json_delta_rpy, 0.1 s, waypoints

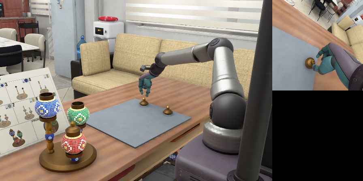R 673 -357 76, 0 1 -100, 97 -22 0, 15, tips 15 26 124, 15 68 125, 6 43 74, -10 40 66, -21 40 59. Base. Camera -220 772 566, 61 -73 -31, -76 -65 2

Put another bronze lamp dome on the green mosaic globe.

{"arm": {"position": {"x": 1.3, "y": -2.9, "z": -3.4}, "rotation": {"roll": -0.3, "pitch": -0.2, "yaw": -0.1}, "grip": 0.15, "thumb": {"thumb_x": 0.1, "thumb_y": -0.1, "thumb_z": 0.0}, "index": {"index_x": 0.7, "index_y": -0.6, "index_z": -0.1}, "middle": {"middle_x": -0.1, "middle_y": 0.2, "middle_z": 0.3}, "ring": {"ring_x": 0.0, "ring_y": 0.7, "ring_z": -0.1}, "little": {"little_x": -0.6, "little_y": 0.1, "little_z": -0.5}}, "base": {"forward": -0.1, "left": 0.2, "turn_left": 0.0}}
